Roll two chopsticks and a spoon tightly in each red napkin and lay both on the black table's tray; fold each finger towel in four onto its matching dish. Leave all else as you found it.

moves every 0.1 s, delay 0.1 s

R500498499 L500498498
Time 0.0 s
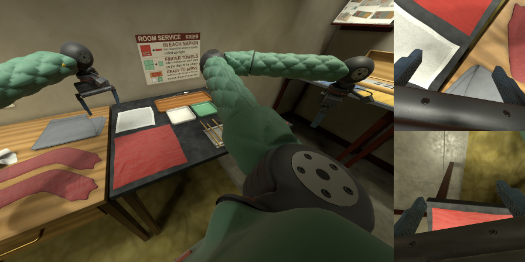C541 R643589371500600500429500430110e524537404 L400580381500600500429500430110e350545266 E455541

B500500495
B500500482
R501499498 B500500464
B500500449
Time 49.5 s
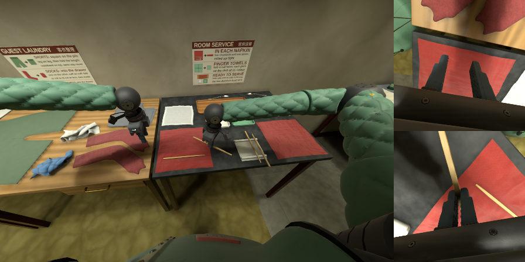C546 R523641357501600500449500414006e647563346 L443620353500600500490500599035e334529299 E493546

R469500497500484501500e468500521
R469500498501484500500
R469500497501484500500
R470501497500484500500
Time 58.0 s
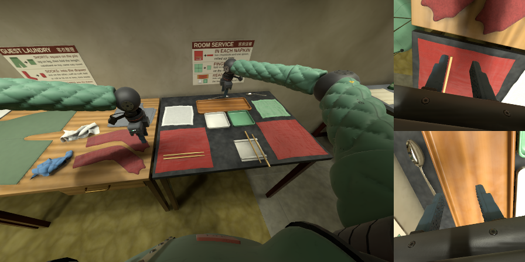C546 R558630474497598521511522403050e631556356 L443620352500600500490500599035e334529298 E493546

R522503540e467515515
R519502535503500500500e467512514
R514502526e469511512
R509501518
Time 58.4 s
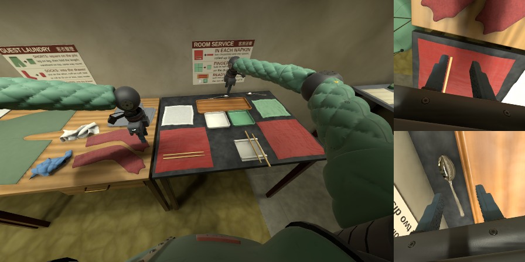C546 R567631490497597525511525404050e622558361 L443619352500600500490500599035e334529298 E493546

R505500509501501500500
hold
R501497499501500500500
hold
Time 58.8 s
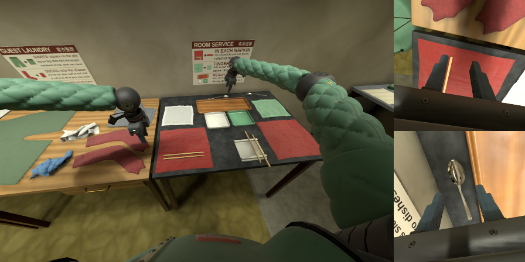C546 R568632494497597525510526404050e618560362 L443620352500600500490500599035e334529298 E493546

R499499499500500500497
R496501499
R493505500
R490509502501499500497
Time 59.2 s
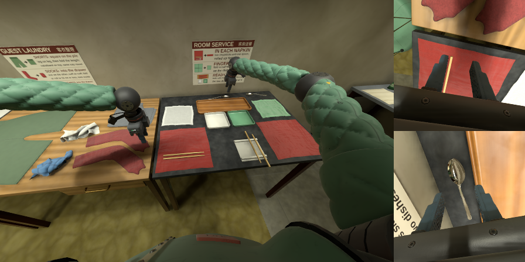C546 R567633494497597525510526404047e618560363 L443620352500600500490500599035e334529298 E493546

R486513503
R482517504501499500497
R478520504500498500500
R480521505500498499497
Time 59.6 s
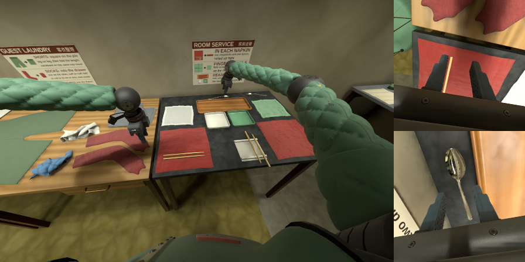C546 R561639496497596526512526404042e612563364 L443620352500600500490500599035e334529298 E493546

R481521505
R489522505501500500497
R495521504e466517508
R500515504500500500497
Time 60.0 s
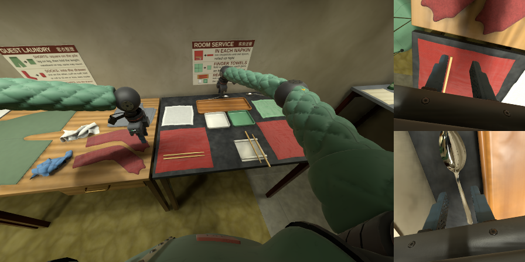C546 R555649499497596526513526404036e603569367 L443620352501600500490500599035e334529298 E493546

R500510502
R500504500500500500497
hold
R500498498501500500497
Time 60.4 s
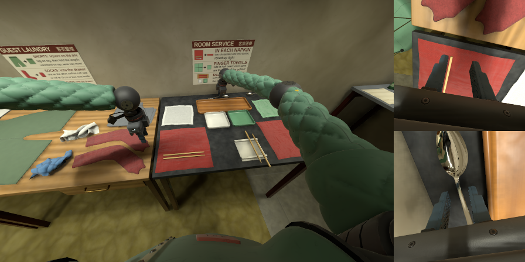C546 R555653500497597526513526404030e598571368 L443619352501600500490500599035e334529298 E493546

R501498498
R501498498500500500496
hold
hold
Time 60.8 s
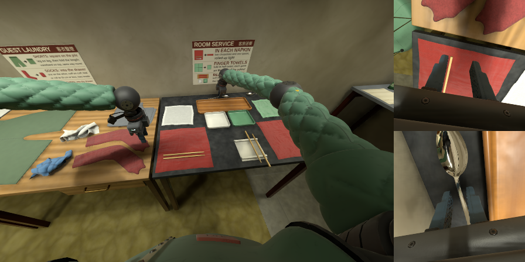C546 R555653500497597526513526404023e599571368 L443619352500600500490500599035e334529298 E493546

R501499499
R501500499
R501501498
R501502498
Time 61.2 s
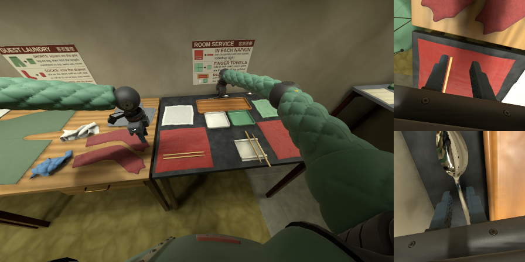C546 R555653500497597526513526404023e598571368 L443619352501600500490500599035e334529298 E493546

R501502498500500501500
R500501498
hold
R501498498
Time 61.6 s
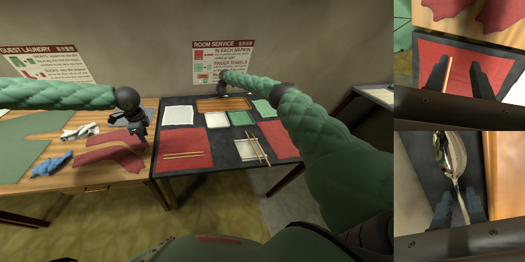C546 R555655500496597526513526404023e598572368 L443619352501600500490500599035e334529298 E493546

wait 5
R501498498500500500495
hold
R501498499500500500495
hold
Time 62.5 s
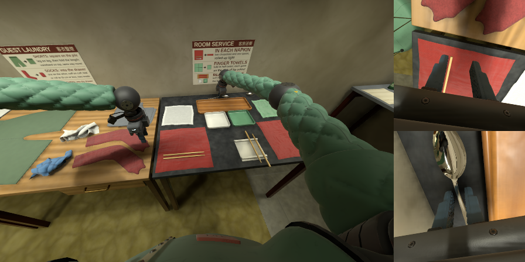C546 R555655500496597526513526404013e598572368 L443619352501600500490500599035e334529298 E493546

R500497498500500500496
hold
R501497498500500500497
hold
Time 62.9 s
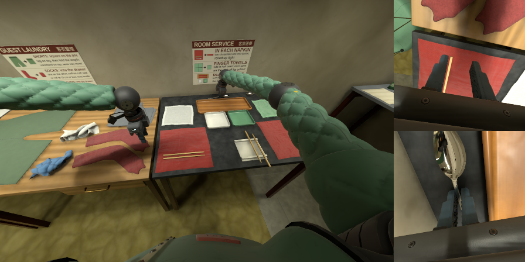C546 R555654500496597525513526404006e598572368 L443619352501600500490500599035e334529298 E493546

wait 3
R500498498500500500505
hold
hold
R501498499
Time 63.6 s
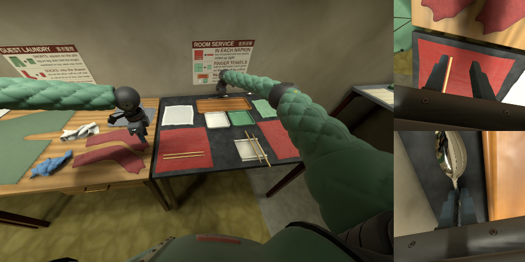C546 R555654500496597525513525404006e598572368 L443619352501600500490500599035e334529298 E493546

hold
hold
R501492497
R501485495
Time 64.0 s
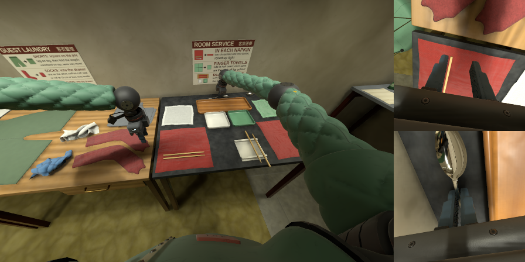C546 R555654500496597525513525404006e597572368 L443619352501600500490500599035e334529298 E493546

R502474493501500500500
R500469490
R497467482
R491471473e516487497
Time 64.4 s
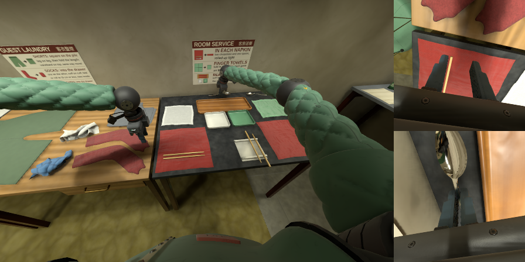C546 R555644497496596526513526404006e604568366 L443619352501600500490500599035e334529298 E493546

R487482464500501500500e519490496
R483492460e518495493
R481499458e515500493
R480499457e513500494
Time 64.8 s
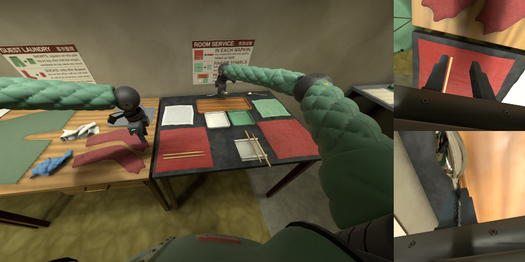C546 R549639483497596527512527404006e617562363 L443619352501600500490500599035e334529298 E493546

R480500456e511501495
R481499457e509501496
R480498458
R481499457
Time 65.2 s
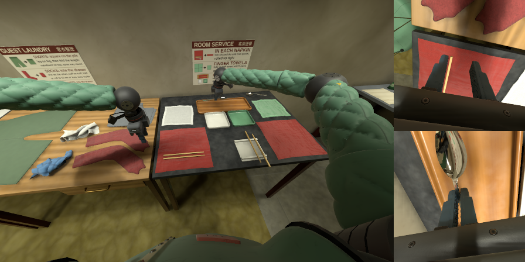C546 R540639466497596527512527404006e626559359 L443619352500600500490500599035e334529298 E493546

R480499458
R481499457e502501499
R481499457e502500499
R481498458499501500500e500500500
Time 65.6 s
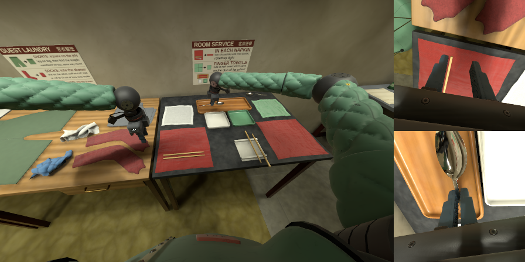C546 R532639449497596527512527404006e631558356 L443619352500600500490500599035e334529298 E493546

R480499458
R480497458
R481499457500500500500
R481498458e496503502
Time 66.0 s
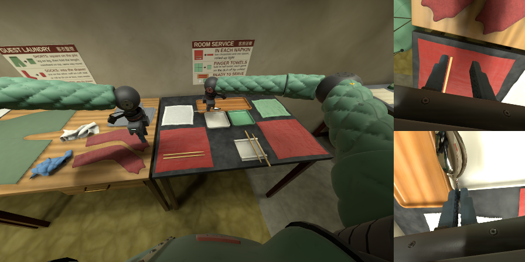C546 R524638432497596526511526404006e633557355 L443619352501600500490500599035e334529298 E493546

R480499457e495500503
R481499458
R481499457
R481498458
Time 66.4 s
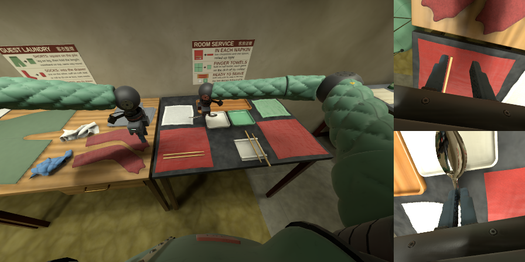C546 R516638415497596527511527404006e633557355 L443619352500600500490500599035e334529299 E493546

R480499457
R481499457
R481498457500501500500e486504507
R481498458e484502508
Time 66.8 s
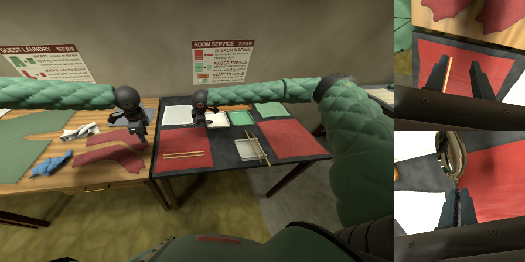C546 R508638398497596527511527404006e631558357 L443619352501600500490500599035e334529299 E493546

R480499457e484504508
R481499457e483507508
R481499458e480506509
R482499458
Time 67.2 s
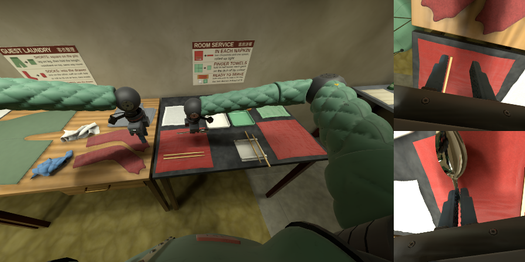C546 R500639380497596527511527404006e625560360 L443620352501600500490500599035e334529299 E493546

R481498458
R481499457
R481505460
R482511464
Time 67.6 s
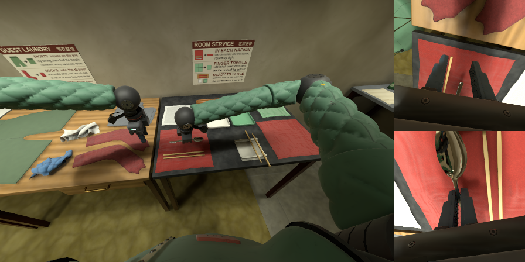C546 R492638364498596527510527404006e617562363 L443619352501600500490500599035e334529299 E493546

R484519471e475516507
R488523480
R492520488
R495515492
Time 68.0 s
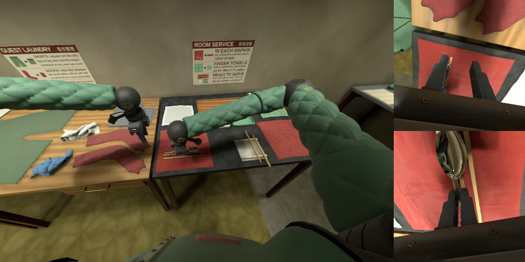C546 R485647353498596526511526404006e607568366 L444619353501600500490500599035e335529299 E493546

R498507496
hold
hold
hold
R501499499
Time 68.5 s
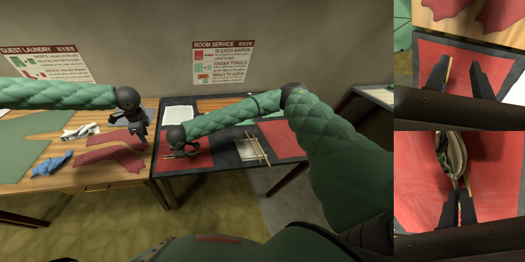C546 R484650352497596526511526404006e605571367 L444619352501600500490500599035e335529299 E493546

R501500499
R501501499
R501501499500501500500
R501501499
R501501499
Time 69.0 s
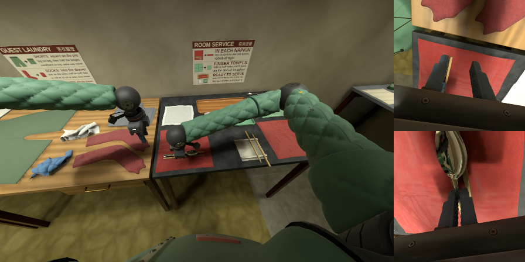C546 R484651352498596526510526404006e605572366 L444619352501600500490500599035e335529299 E493546

R501501499
R501501499
R501501499
R501501499
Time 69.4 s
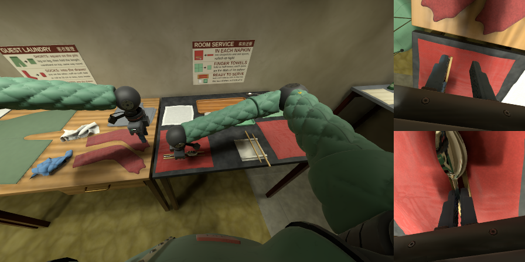C546 R484652352498596526510526404006e605573366 L444619352501600500490500599035e335529299 E493546

R501501499
R501501499499500500500
R501501499
R501501499
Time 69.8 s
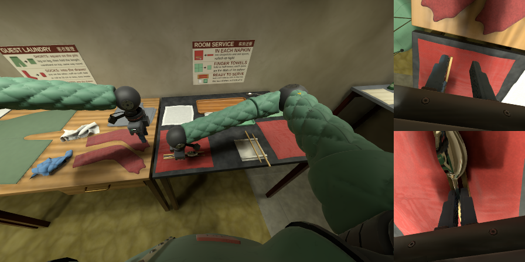C546 R484653352498597526510526404006e605573366 L444619352501600500490500599035e335529299 E493546

R501499499
hold
hold
R501498499
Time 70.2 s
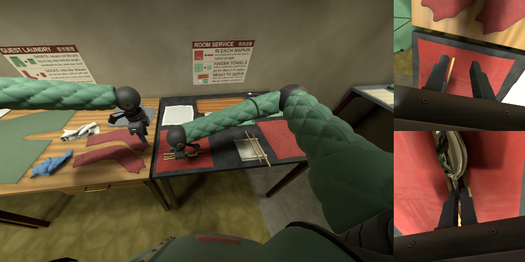C546 R484653352498597525510525404006e605574366 L443619353501600500490500599035e335529299 E493546

hold
hold
R501498499500500500510
R501498499500500500504
R501499500500500500509
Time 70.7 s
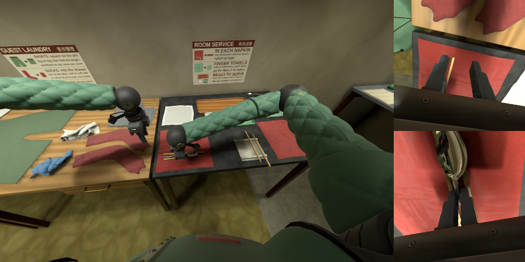C546 R484653352498597525510525404006e605573366 L444619352501600500490500599035e335529299 E493546

R501499499
R501498499500500501503
hold
hold
